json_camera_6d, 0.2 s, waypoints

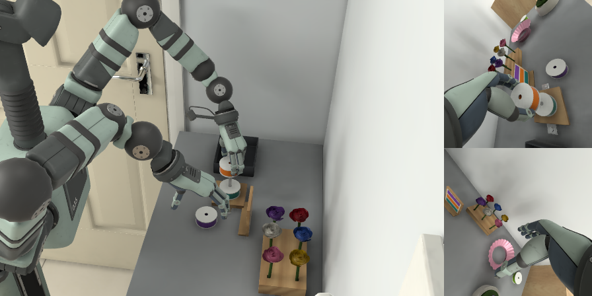R -46 117 1109, -1 76 65, 100 4 -3, 81, tips 13 -10 103, 18 89 104, 3 90 105, -11 90 102. L 23 44 1483, 0 76 65, -43 -59 69, 48, tips 13 -9 105, 20 -69 105, 5 -69 105, -9 -36 47. Base. Camera 1112, 1 -76 -65
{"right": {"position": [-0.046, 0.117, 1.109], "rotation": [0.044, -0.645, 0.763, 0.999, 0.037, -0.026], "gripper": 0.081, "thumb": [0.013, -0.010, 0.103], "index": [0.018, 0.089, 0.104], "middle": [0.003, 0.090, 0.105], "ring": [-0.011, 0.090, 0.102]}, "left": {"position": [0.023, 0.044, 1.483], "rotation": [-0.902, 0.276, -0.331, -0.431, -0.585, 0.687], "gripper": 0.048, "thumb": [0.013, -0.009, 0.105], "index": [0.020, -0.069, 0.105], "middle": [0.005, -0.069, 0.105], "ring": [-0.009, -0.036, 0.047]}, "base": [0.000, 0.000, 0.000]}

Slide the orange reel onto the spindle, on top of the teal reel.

{"right": {"position": [-0.046, 0.117, 1.109], "rotation": [0.044, -0.645, 0.763, 0.999, 0.037, -0.026], "gripper": 0.081, "thumb": [0.013, -0.010, 0.103], "index": [0.018, 0.089, 0.104], "middle": [0.003, 0.090, 0.105], "ring": [-0.011, 0.090, 0.102]}, "left": {"position": [0.022, 0.059, 1.496], "rotation": [-0.902, 0.276, -0.331, -0.431, -0.586, 0.687], "gripper": 0.033, "thumb": [0.014, -0.021, 0.104], "index": [0.020, -0.063, 0.105], "middle": [0.005, -0.063, 0.104], "ring": [-0.009, -0.036, 0.047]}, "base": [0.000, 0.000, 0.000]}
